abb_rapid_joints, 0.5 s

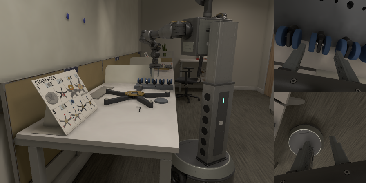R joints 121 40 -116 123 -73 16 -16, 451 -279 334, 1 0 -100, 10 -100 0, 38. L joints 86 14 -111 79 -71 2 119, 550 154 119, -5 4 -100, 59 81 0, 59. Torso joints 794. Base. Camera -1134 1202 429, 87 -44 -24, -45 -89 0
T_ROB_R: MoveAbsJ [120.8,40.4,-116.5,122.9,-72.8,15.9,-16.1], vmax, fine, tool0;
T_ROB_R: g_MoveTo 38.3;
T_ROB_L: MoveAbsJ [85.9,14.1,-110.6,78.7,-71.1,1.7,119.0], vmax, fine, tool0;
T_ROB_L: g_MoveTo 59.3;
Set_torso [793.7];
Set_base [0.0,0.0,0.0];

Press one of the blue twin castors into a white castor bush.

T_ROB_R: MoveAbsJ [120.7,40.5,-116.5,122.8,-72.8,15.9,-16.2], vmax, fine, tool0;
T_ROB_L: MoveAbsJ [82.5,13.1,-111.8,74.8,-68.5,0.3,116.5], vmax, fine, tool0;
Set_base [0.1,0.0,0.0];
